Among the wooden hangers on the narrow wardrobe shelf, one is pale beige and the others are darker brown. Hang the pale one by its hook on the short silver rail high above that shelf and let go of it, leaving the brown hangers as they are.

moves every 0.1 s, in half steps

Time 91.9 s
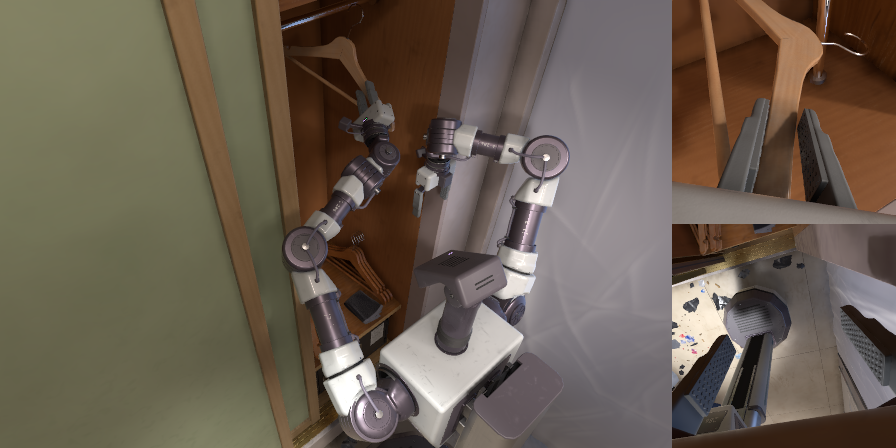C546 R568739494500600500579500561104e617667455 L519658528486465593555419478028e482697415

L499466506507518469500
L499466504507518471500
L501470504506516473500
L502474502506512477500
L500482500505508485500
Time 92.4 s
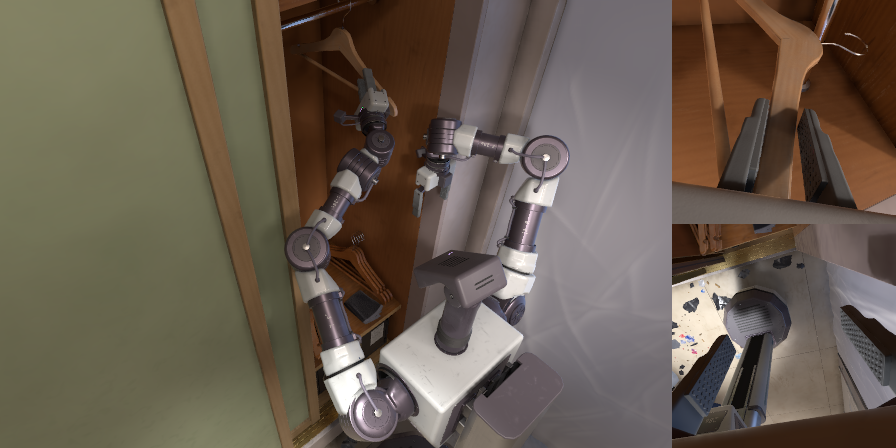C546 R568739494500600500579500561104e617667455 L519651530490464593530410469028e484699418

L500486498502506490500
L499492496501504494500
hold
hold
L501496496
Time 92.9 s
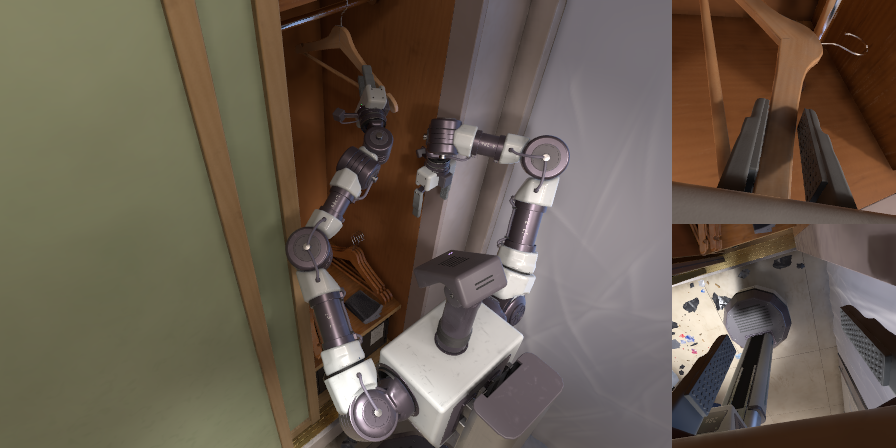C546 R568739494500600500579500561104e617667455 L519649531491464593524409467028e485700418

hold
hold
hold
hold
L499498492
hold
